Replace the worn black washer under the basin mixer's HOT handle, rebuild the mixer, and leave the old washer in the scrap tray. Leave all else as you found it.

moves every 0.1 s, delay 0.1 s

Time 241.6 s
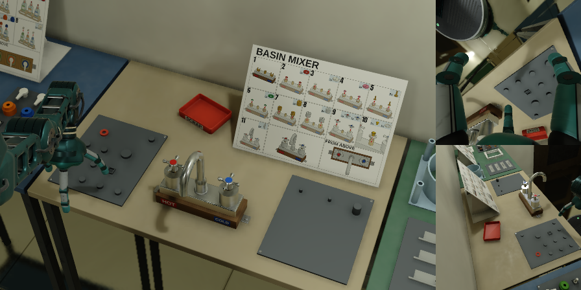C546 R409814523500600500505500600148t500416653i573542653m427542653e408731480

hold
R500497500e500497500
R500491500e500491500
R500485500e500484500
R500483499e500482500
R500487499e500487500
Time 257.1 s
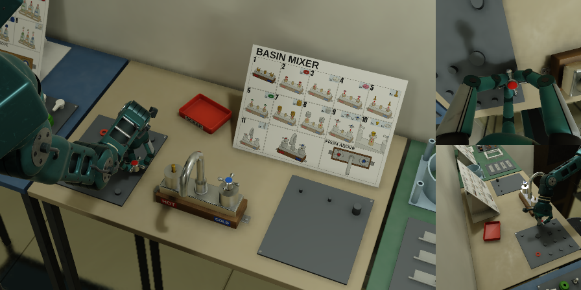C546 R444828552500600499538499408016t500489647i517510651m483510651e435745477

R501510500i480492489m520492489
R500508500i480492489m520492489
Ri480492489m520492489
Ri480492489m520492489
Ri480492489m520493489
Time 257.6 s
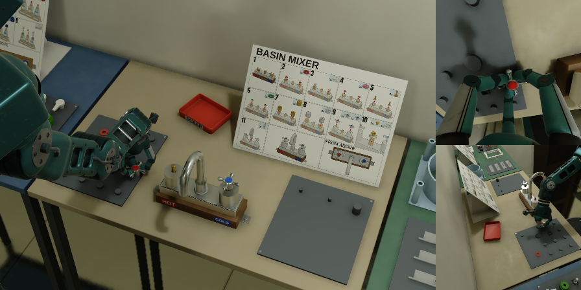C546 R444833552500600500538500408016t500490647i517510651m483510651e436743481

Ri480492489m520493489
R500501499t500501499i489496495m510496495
Rt500500501i499500500m501500500
Rt500499500i501500500m499500500
Rt500498500i501501500m499501500
R500501500t500497500i501501500m499501500
R499501501t500497500i502501500m498501500
R499499503t500488502i508505500m492505500
R499498504t500480503i514508500m486508500
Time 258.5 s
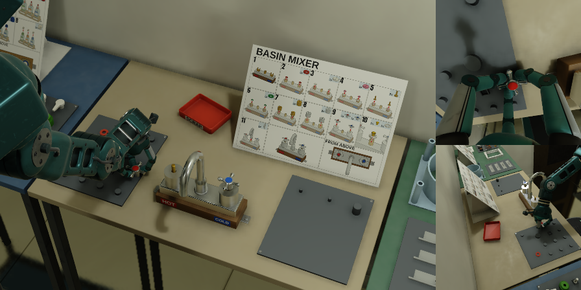C546 R444833552500600500538500408023t500486648i520511652m481511652e436742481

R499495503t500478504i514508501m486508501
R499491501t500484503
R500487500
R500484500t500496501
R503479497500497500500t500498500
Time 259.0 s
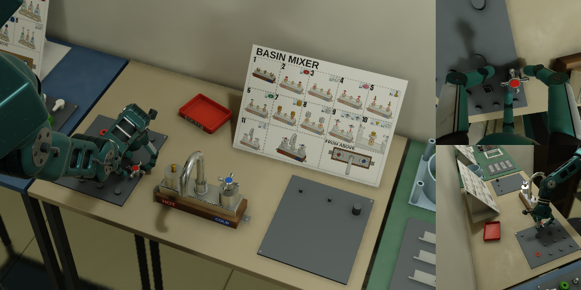C546 R443830554500600500538500408062t500462652i535520653m466520652e435744479

R509472494500492500500
R518468487500487500500
R528466480500483500500
R537468474500482500500
R542473471499481500500
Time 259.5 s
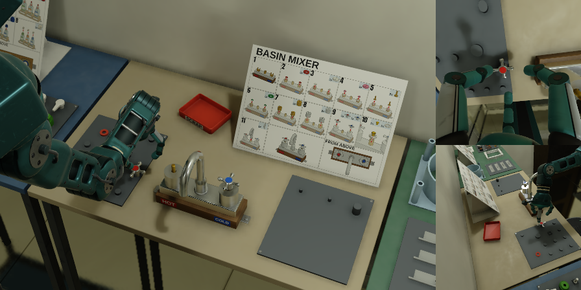C546 R450815548500600501553500415064t500460652i535520653m465520653e437749472

R541482472499482500500
R537491475499484501500
R529500481499487501500
R519509487499490500500
R509516493499494500500
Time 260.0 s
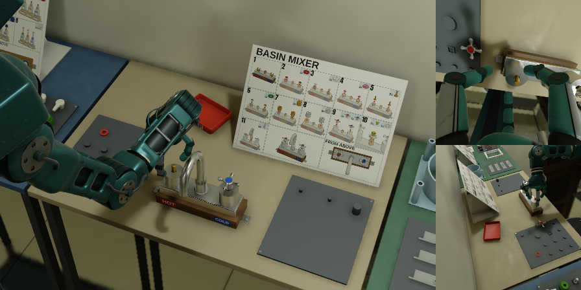C546 R470807535500600501576501435064t500460652i535520653m465520653e447748468

R503518498
R501517500
R500517500
R500513500
hold
